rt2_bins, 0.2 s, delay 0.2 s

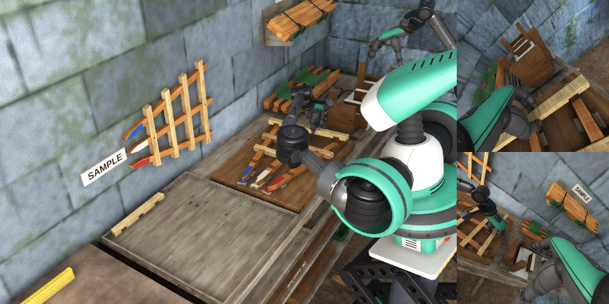R 358 -399 345, 0 0 -100, 100 0 0, 96, tips 15 -12 123, 21 106 124, 4 106 125, -13 107 122, -28 104 102. L 527 -239 79, 1 0 -100, -17 99 0, 17, tips 15 -30 124, 23 -61 125, 6 -61 125, -10 -43 56, -22 -42 51. Base. Camera -322 1020 959, 62 -57 -54, -71 -70 -6

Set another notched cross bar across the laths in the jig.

0 128 128 128 128 128 128 0 128 128 128 128 128 128 128 128 128 128 128 128 128 128 128 128 127 124 128 125 127 250 128 128 128 128 128 128 128 128 128 128 128 128 128 128 128 128 128 128
